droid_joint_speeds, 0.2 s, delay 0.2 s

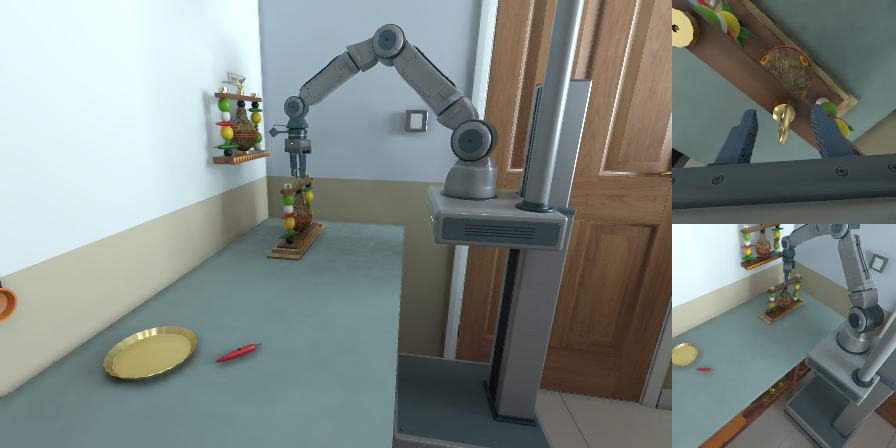R joints 21 40 15 88 -12 54 132, 621 -106 252, 0 0 -100, 71 -70 0, 51. Torso joints 592. Base. Camera 265 1097 434, 17 -94 -28, -98 -18 1

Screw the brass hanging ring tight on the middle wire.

[0.32, 0.09, 0.50, 0.01, -0.41, 0.08, -1.98, 0.54, 0.001, 0.000, 0.000, 0.00]
